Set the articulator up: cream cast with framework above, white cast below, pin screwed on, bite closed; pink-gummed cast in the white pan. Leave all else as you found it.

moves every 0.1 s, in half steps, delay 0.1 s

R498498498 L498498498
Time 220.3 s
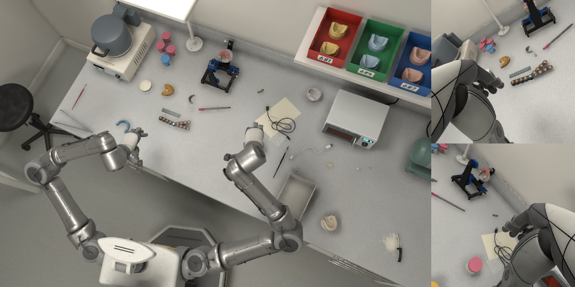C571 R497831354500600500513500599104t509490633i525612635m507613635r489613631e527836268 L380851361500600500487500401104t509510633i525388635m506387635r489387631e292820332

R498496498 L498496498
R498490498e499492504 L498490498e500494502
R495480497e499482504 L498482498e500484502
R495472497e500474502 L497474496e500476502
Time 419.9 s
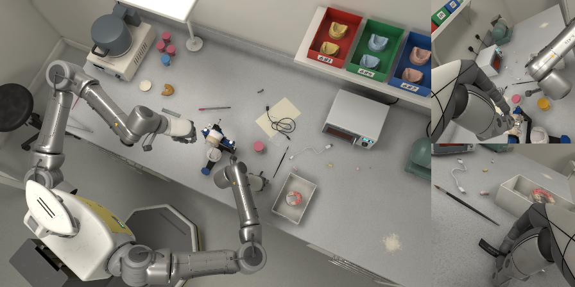C571 R502900335513596523595494470000t518540622i519561624m506547580r489544572e491831249 L440811354506600498400506493000t517461634i518439635m507452568r489453560e335766402

Rt500503498i500497497m500500498r500500498 Lt500491497
Rt501506497i501494496m500500496r500500497 Lt500491497
Rt500507497i501493496r500500497 Lt500491497
Rt500506498m500500497r500500497 Lt500491497
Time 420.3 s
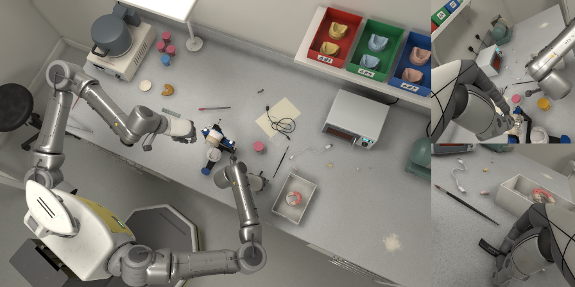C571 R502900335513596523595494470000t518540621i519560623m507547578r489544569e491832249 L440811354506600498400506493000t517461634i518439635m507452568r489453560e335766402

Rt500505499i500495498m500500497r500500497 Lt500491497
Rt500503499i500498499m500500497r500500497 Lt500491497
Rt500502500i500498500m500500497r500500497 Lt500491497
Rm500500497r500501497 Lt500491497
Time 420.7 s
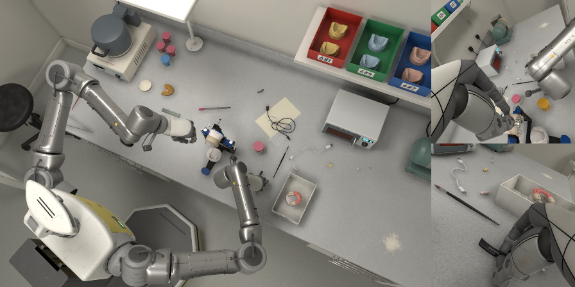C571 R502900335513596523595495470000t518540622i519561623m507547574r489544566e491832249 L439811354506600498400506493000t517461634i518439635m507452568r489453560e335766402

R498494500t500503499i501496498 Lt500491497
R498490500t500505498i501495497m500501497r500501498 Lt500491497
R498482500t500504499i501496498r500501498 Lt500491497
R496476499t500505499m500501498r500501498 Lt500491497
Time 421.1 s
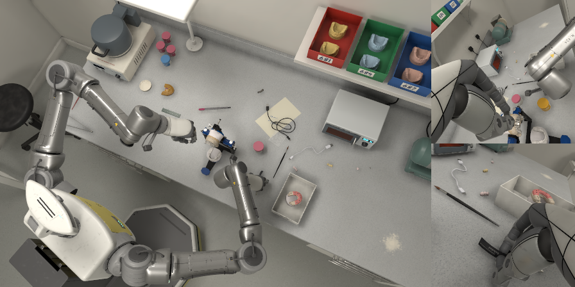C571 R502899335513596523595495470000t518540622i519560623m507547571r489545563e491831249 L440811354506600498400506493000t517461634i518439635m507452568r489453560e335766402

R496468499t500505499r500501499 Lt500491497
R496460499t500505498 Lt500491497
R498466500 Lt500491497
Lt500491497
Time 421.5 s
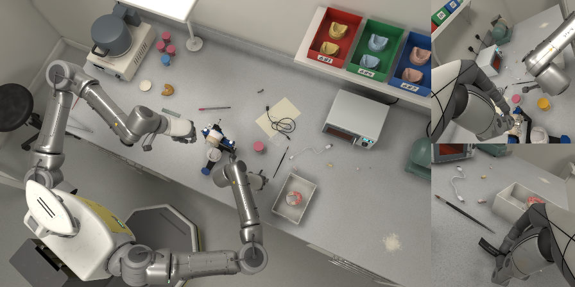C571 R502892335513596523595494470000t518541622i519561623m507548569r489546561e492828248 L439811354506600498400506493000t517461633i518439635m507452568r489453560e335766402

Lt500491497
Lt500491497
Lt500491497
R494474501503500504500 Lt500491497
R492438503506502513500 Lt500491497
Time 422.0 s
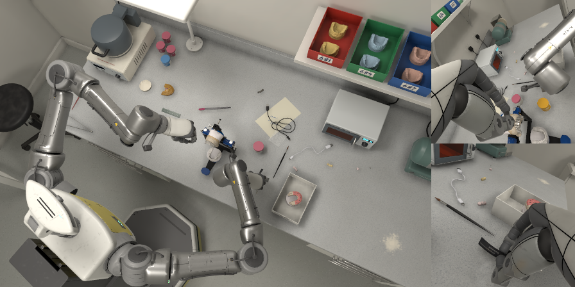C571 R502892335513596523595494470000t518541622i519561623m507548569r489546561e492827249 L440811354506600498400506493000t517461633i518439635m507452568r489453560e335766402

R489416506510504525500t500505499i500495498m500500499e508468485 Lt500491497
R485418510511504533500t500505499r500501499e506474485 Lt500491497
R484422513514504534500t500506498i501494497e504478487 Lt500491497
R482424515514504534500t500507497i501492496m500501499 Lt500491497
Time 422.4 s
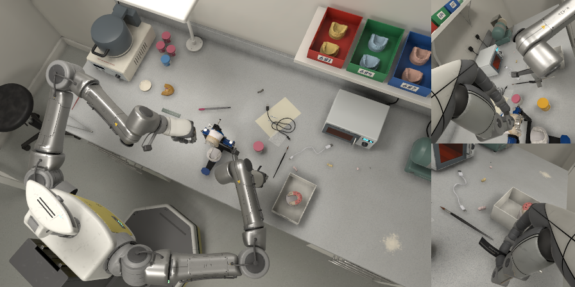C571 R500878336499596529594511468000t518541622i519561623m507548569r489546561e494821245 L439811354506600498400506493000t517461633i518439635m507452568r489453560e335766402

R482426513514504536500t501508497i502491496 Lt500491497
R480426515514504536500t501509496 Lt500491497
R480428513514504536500t501511496i502490495 Lt500491498
R480428513514504536500t500509497i501492496 Lt500491498
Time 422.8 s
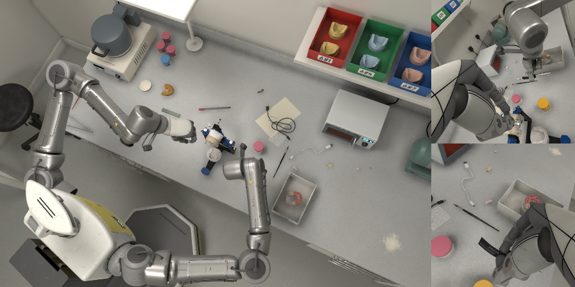C571 R496862340476589539587538467000t518541622i520560623m507549568r489547561e494817243 L440811354506600498400506493000t517461633i518439635m507452568r489453560e335766402

R480430513514504536500t500510496i501490495 Lt500491497
R478430516514504536500t501511496 Lt500490497
R475432518514504536500t501511496 Lt500490497
R471434521514504534500t501511496 Lt500491497
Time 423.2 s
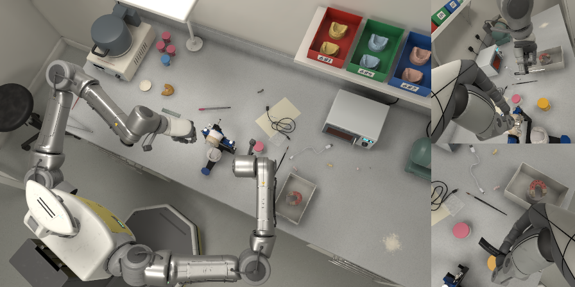C571 R491847343455575548572562470000t518541622i519560623m507549568r489547561e495815243 L440811354506600498400506493000t517461634i518439635m507452568r489453560e335766402

R464442526514504534500t501511496 Lt500491497
R454454532514504536500t501510496 Lt500491497
R447470535516504536500t501510496 Lt500491497
R441486540516504536500t501510495 Lt500491497
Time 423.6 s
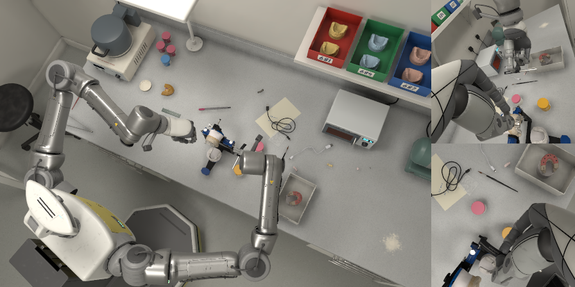C571 R483834349440556556552581475000t518541622i519560623m507549568r489547561e494816247 L439811354506600498400506493000t517461634i518439635m507452568r489453560e335766402

R440492542514504536500t501511495e488554536 Lt500491497
R438490544514504536500t501511496 Lt500491497
R438486542514504534500t500509497i501492496 L513500518t500491497
R438480542514504534500t501510496i502491495 L540502546t500491497
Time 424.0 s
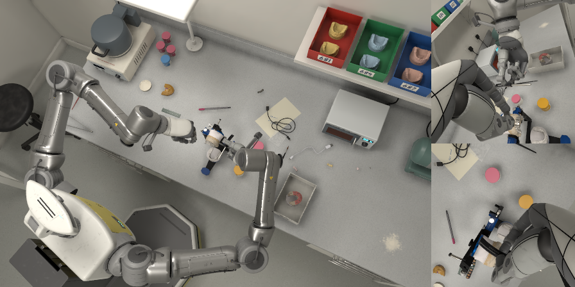C571 R471831358430533563528594483000t518541622i519560623m507549568r489547561e492826253 L440811354506600498400506493000t517461634i518439635m507452568r489453560e335766402

R441488540514504534500t501511496i502490495 L559506564t500491497
R445498539513504532500t501511495 L564508569t500491497
R460514527510504525500t501511496 L564512569t500491497e536522494
R478526512506502511500t501511495 L559518564t500491497e537522492
